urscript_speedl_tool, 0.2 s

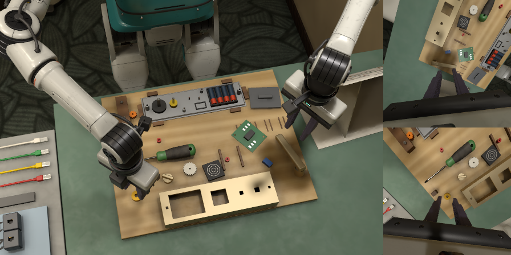R -108 1031 354, 0 100 0, 84 -1 -55, 36. L 277 955 481, 0 100 0, -72 0 70, 34. Base. Camera 1904, 2 89 45, 100 -3 0

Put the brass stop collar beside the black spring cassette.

speedl(in_tool([0.000, 0.000, 0.040, 0.00, 0.00, 0.00]), a=5) # right
rq_move(183) # right
speedl(in_tool([0.000, 0.000, 0.000, 0.00, 0.00, 0.00]), a=5) # left
rq_move(187) # left
set_base([0.000, 0.000, 0.00])
